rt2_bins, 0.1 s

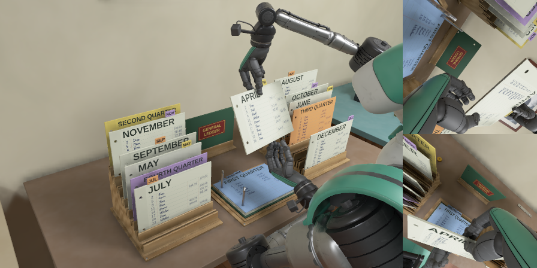R 509 -157 357, -51 11 -85, 84 -18 -52, 0, tips 12 40 124, 23 51 125, 7 54 125, -10 43 56, -22 42 51. L 418 -164 208, 48 -30 83, -87 1 50, 24, tips 15 -28 125, 21 -66 126, 4 -67 125, -12 -67 121, -27 -69 109. Base. Camera -27 659 738, 60 -64 -48, -72 -69 2

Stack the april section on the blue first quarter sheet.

0 128 128 128 128 128 128 255 128 128 128 128 128 128 128 128 128 128 128 128 128 128 128 136 124 139 129 126 131 216 128 127 128 128 128 128 128 129 128 128 129 128 128 129 128 128 128 128
